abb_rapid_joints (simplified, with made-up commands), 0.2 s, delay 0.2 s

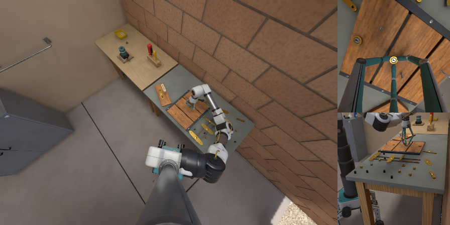R joints 48 27 -49 81 -130 100 71, 559 -115 41, 0 0 -100, -82 57 0, 24, tips 0 -19 199, 16 9 199, -16 9 199. Torso joints 464. Base. Camera 34 5 1123, 35 8 -93, 21 -98 0
MoveAbsJ [48.3,27.2,-48.6,81.3,-129.8,99.9,71.3], v10, fine, tool0;
g_MoveTo 24.1;
Set_thumb [0.0,-19.3,199.5];
Set_index [15.6,8.9,199.2];
Set_middle [-15.6,9.0,199.3];
Set_torso [464.0];
Set_base [0.0,0.0,0.0];

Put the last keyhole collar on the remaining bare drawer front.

MoveAbsJ [48.3,28.3,-48.4,82.6,-129.0,100.4,70.5], v30, fine, tool0;
g_MoveTo 36.7;
Set_thumb [0.0,-26.1,199.6];
Set_index [22.5,13.1,199.5];
Set_middle [-22.8,12.9,199.4];
Set_base [0.2,0.0,0.0];
